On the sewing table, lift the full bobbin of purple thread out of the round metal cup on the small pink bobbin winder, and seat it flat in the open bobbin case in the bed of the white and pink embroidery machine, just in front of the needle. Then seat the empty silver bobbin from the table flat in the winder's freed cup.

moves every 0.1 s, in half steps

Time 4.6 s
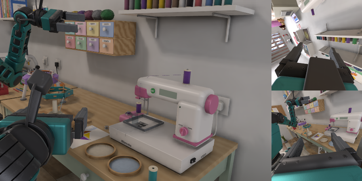C515 R458539356496507600600502504094e401580296 L444492477600507495507459591094e358551501

L500500500500500500460
L510508504500504498460
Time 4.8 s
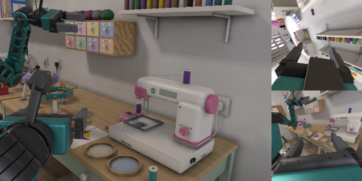C515 R458539356496507600600502504094e401580296 L444493477600507495508459591093e358551501

L526520509498510492460
L544536517498520488460
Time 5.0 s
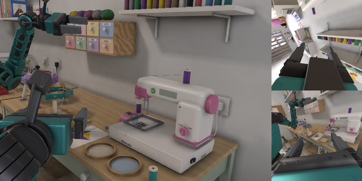C515 R458539356496507600600502504094e401580296 L448495478599504489511460591076e357555499

L560550521498530486462
L567556525498540488500
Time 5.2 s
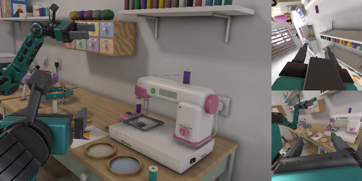C515 R458539356496507600600502504094e401580296 L455502481597499476521460589058e357560496

L569558529502546492500
L563554529508548500500
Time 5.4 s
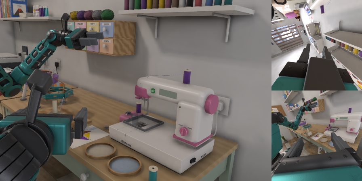C515 R458539356496507600600502504094e401580296 L463508484591497459536459584042e360561495

L553548527516548508500
L541544527524544513500
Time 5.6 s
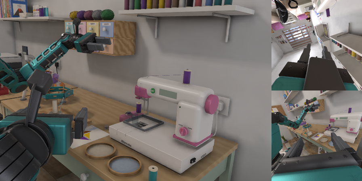C515 R458539356496507600600502504094e401580296 L469513487582504443552455572042e366557499

L533540527530536519500
L525538527536530521500
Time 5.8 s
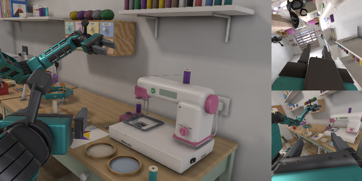C515 R458539356496507600600502504094e401580296 L472518490573518434565451558042e371548503

L519536530542524519500
L513534530542518517500
